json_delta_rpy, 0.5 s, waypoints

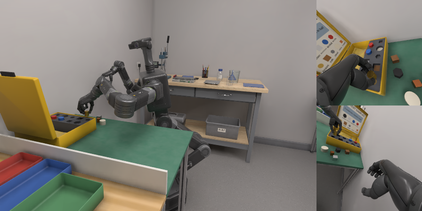R 393 -285 982, 17 21 -96, 83 50 26, 48, tips 15 15 124, 21 78 125, 4 79 125, -13 79 121, -27 81 109. L 484 172 905, 6 -20 -98, -100 -7 -5, 19, tips 15 -28 125, 25 -62 126, 6 -62 125, -10 -43 56, -22 -42 50. Base. Camera 258 1408 1307, -17 -94 -29, -98 18 2

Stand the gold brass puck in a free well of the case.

{"right": {"position": {"x": 0.2, "y": -0.7, "z": -0.5}, "grip": 0.51, "thumb": {"thumb_x": 0.1, "thumb_y": -0.2, "thumb_z": 0.0}, "index": {"index_x": 0.0, "index_y": 0.1, "index_z": 0.0}, "middle": {"middle_x": 0.0, "middle_y": 0.3, "middle_z": 0.0}, "ring": {"ring_x": 0.0, "ring_y": -0.7, "ring_z": 0.0}, "little": {"little_x": 0.0, "little_y": -0.7, "little_z": 0.9}}, "left": {"position": {"x": -5.1, "y": 9.9, "z": -16.9}, "rotation": {"roll": 0.0, "pitch": 0.1, "yaw": -0.1}, "grip": 0.04, "thumb": {"thumb_x": 2.6, "thumb_y": -16.3, "thumb_z": -4.2}, "index": {"index_x": -2.2, "index_y": 10.6, "index_z": -3.3}, "middle": {"middle_x": -0.8, "middle_y": 6.0, "middle_z": -2.8}, "ring": {"ring_x": -0.3, "ring_y": 0.6, "ring_z": -0.3}, "little": {"little_x": 0.6, "little_y": 0.4, "little_z": 0.4}}}
